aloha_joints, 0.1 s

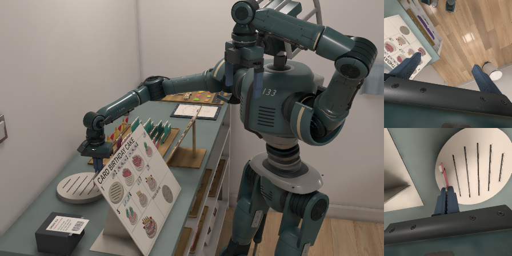R joints 70 50 -78 68 -101 82 -28, 541 -390 86, 0 0 -100, 70 -71 0, 2. L joints 160 35 -114 96 -34 106 -123, 314 161 540, 0 0 -100, 0 100 0, 110. Torso joints 481. Base. Camera 1125 1148 1001, -50 -76 -42, -84 55 -1
[2.786, 0.617, -1.983, 1.681, -0.591, 1.844, -2.147, 1.00, 1.224, 0.881, -1.358, 1.183, -1.757, 1.435, -0.487, 0.02, 0.481, 0.000, 0.000, 0.000]

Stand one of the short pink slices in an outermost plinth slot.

[2.786, 0.617, -1.982, 1.681, -0.591, 1.844, -2.147, 1.00, 1.219, 0.878, -1.359, 1.179, -1.758, 1.430, -0.488, 0.00, 0.481, 0.000, 0.000, 0.000]
